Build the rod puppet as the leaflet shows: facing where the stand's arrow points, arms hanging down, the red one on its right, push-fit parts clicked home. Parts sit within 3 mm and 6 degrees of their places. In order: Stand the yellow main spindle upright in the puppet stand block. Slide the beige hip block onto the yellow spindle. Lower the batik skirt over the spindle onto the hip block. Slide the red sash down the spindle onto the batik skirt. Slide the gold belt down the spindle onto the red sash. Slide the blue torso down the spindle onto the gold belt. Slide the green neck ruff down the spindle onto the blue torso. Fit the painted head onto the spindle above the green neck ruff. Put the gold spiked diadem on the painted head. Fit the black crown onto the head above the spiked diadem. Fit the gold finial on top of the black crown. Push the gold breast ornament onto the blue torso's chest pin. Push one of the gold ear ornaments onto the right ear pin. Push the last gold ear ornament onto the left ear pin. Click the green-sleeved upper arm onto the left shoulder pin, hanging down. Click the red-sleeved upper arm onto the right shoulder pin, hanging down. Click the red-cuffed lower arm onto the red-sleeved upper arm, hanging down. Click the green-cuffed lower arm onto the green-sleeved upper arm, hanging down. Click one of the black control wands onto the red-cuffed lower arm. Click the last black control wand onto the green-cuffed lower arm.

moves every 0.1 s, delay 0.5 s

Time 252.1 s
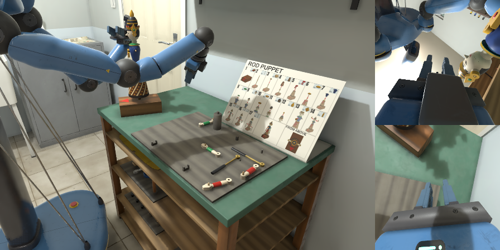C526 R505582527479585547545466582028e449556464 L419531550489467406599500488028e376595561

R503514484493487492500
R502514484494487492500
R502513484494487492500
R503513484494487491500
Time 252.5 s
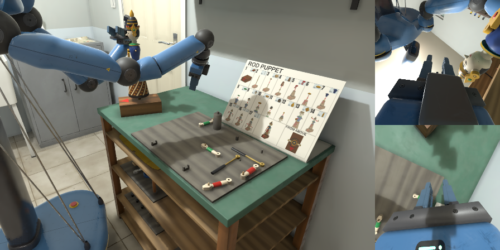C526 R509589521485593534527470592028e449556465 L419531550489467406599500488028e376595561

R504513485495486490500
R504513485496486490500
R504513485496486490500
R504513485497486490500
